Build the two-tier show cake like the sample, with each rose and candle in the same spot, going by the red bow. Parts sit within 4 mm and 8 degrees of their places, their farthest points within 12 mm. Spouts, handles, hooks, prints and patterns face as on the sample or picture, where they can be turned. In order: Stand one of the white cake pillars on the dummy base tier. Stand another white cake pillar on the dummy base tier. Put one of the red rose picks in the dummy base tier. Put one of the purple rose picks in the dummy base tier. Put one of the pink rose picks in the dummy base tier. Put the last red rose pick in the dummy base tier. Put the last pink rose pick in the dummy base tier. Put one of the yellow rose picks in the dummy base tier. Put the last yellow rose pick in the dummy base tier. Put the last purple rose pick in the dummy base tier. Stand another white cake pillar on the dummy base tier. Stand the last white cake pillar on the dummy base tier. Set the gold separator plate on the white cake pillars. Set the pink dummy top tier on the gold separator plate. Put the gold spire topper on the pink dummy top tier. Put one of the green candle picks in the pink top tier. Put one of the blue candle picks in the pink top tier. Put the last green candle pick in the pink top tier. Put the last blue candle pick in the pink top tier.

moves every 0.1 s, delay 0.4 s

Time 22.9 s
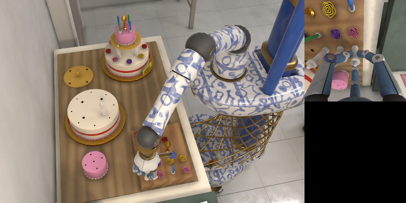C552 R496780380497600500463499407010t500486646i512506646m490506646e538674437

R487449515
R478454527
R469466537
R463479542
R460488545
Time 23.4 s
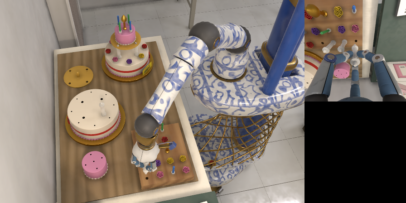C552 R495763382497600500463499407010t500486646i512506646m490506646e540667441

R460493547
R460494548
R459495547
R459495547
R460495547
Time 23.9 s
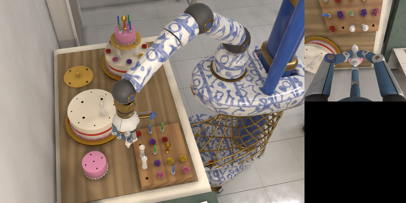C552 R476749403498600500463499407010t500486646i512506646m490506646e535659454

R460495547
R460495547
R460495547
R460496547
R459501547
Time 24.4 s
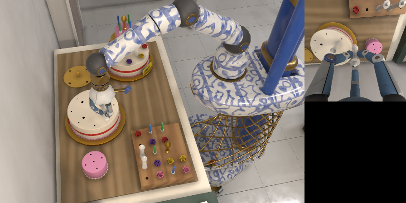C552 R456746425498600500463499407010t500486646i511506646m490506646e525662466

R461508545
R470517535
R480523523
R489522512
R496517504t500515492m518489488
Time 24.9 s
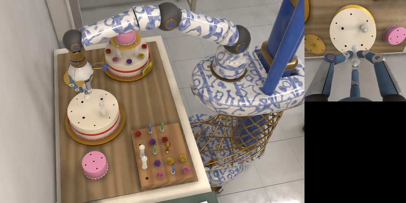C552 R431745453498600500463499407010t500486646i511506646m490506646e512674476

R499511501t500513494i484490490m514490491
R500507500t500510495i487491492m511491493
hold
hold
Rt500511494
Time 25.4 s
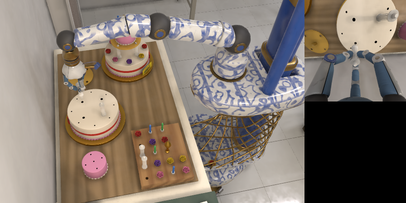C552 R424755462498600500463499407010t500486646i511507646m491506646e504688480

hold
hold
R498502499499500499500
R497505498499500498500
R498508498500500498500
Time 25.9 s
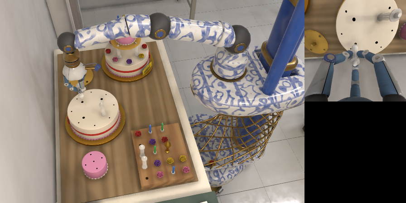C552 R424757462498600500463499407010t500485646i511506646m490506646e504688480

R500508499i487491492m510491494
R500508500
R500509500
R500510500
R500513500t500513494i486490491m513490492
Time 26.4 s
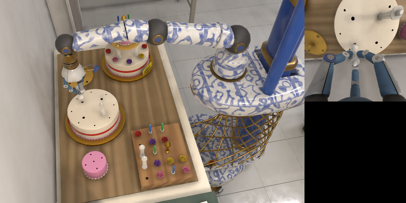C552 R423759461500600500463500407010t500485646i511506646m490506646e503694480

R500515500t500515493i485489489m515489490
R500517500t500516492i483488488m516488489
R500517500
R500516500
R500512499
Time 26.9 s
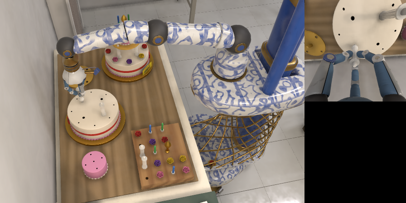C552 R423763461499600500463499407010t500485646i511506646m490505646e502695480

R500509499
hold
hold
R500503500t500512494i488491492m512491492
R500500500t500504498i496497498m504497498
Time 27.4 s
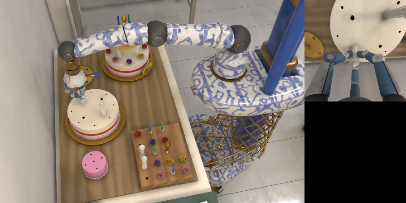C552 R423767461500600500463500407009t500485646i511506645m490505646e502696480

Rt500499500i501500500m499500500
Rt500499500i501500500m499500500
Rt500499500i501501500m499501500
Rt500498500i501501500m498501500
Rt500494500i506503500m494504500
Rt500493500i507504500m492505500
Rt500496500
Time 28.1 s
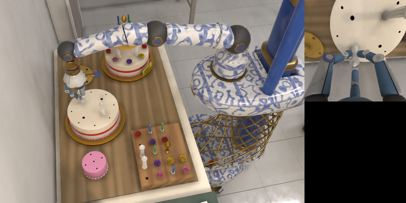C552 R423767461500600500463500407013t500483646i512507646m489506646e502696480

R500498500
R500490500t500498500i504502500m496502500
R501479500500499501500m497502500
R505466498499494500500
R512459494499488499500i501501501
